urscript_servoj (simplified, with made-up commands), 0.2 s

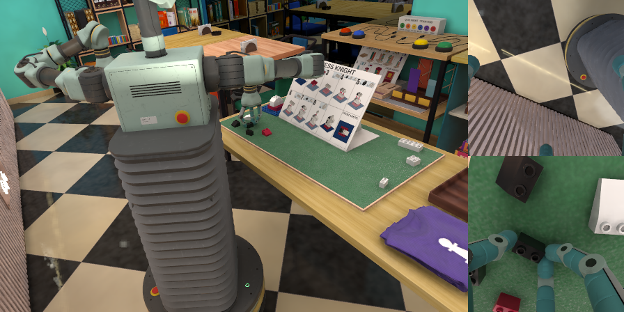R joints 71 59 -89 122 -137 100 -89, 392 -282 31, 0 -1 -100, 53 -85 1, 22, tips 0 -42 147, 7 4 147, -7 3 148. L joints 91 64 -66 132 -125 138 -72, 343 295 252, 0 0 -100, 0 -100 0, 142, tips 0 82 147, 71 -41 147, -71 -41 147. Torso joints 316. Base. Camera -985 -262 702, 85 5 -52, 0 -100 -10
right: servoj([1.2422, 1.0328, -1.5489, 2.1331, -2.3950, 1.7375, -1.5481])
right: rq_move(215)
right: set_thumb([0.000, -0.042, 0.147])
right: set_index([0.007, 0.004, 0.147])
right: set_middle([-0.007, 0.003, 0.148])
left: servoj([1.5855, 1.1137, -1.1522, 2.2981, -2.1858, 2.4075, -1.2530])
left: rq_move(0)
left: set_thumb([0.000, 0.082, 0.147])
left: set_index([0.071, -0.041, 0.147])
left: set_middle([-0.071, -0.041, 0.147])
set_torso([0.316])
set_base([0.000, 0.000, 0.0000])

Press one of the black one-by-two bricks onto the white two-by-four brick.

right: rq_move(245)
right: set_thumb([0.000, -0.034, 0.145])
right: set_index([-0.003, -0.001, 0.140])
right: set_middle([0.004, -0.003, 0.141])
